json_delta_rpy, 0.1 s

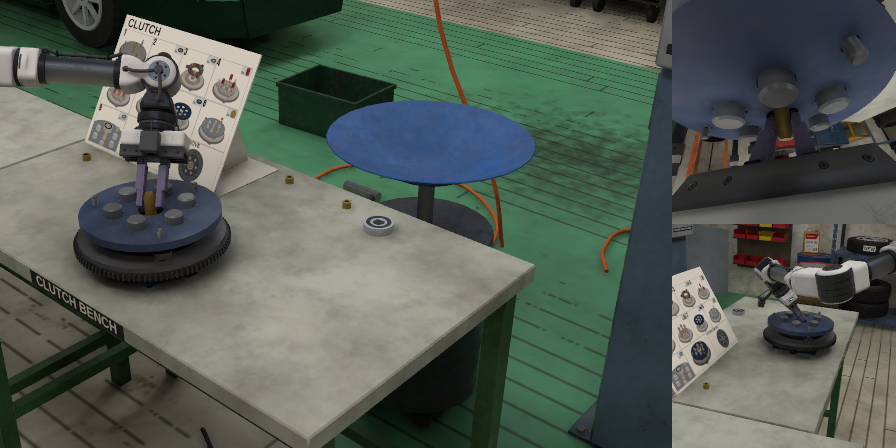R 603 50 108, -39 -48 -78, 78 -63 0, 22. Base. Camera 63 -1258 820, 51 71 -48, 82 -57 1

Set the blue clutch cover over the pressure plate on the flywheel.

{"arm": {"position": {"x": 0.3, "y": 3.2, "z": 9.5}, "rotation": {"roll": 0.2, "pitch": -0.1, "yaw": 0.3}, "grip": 0.28}}
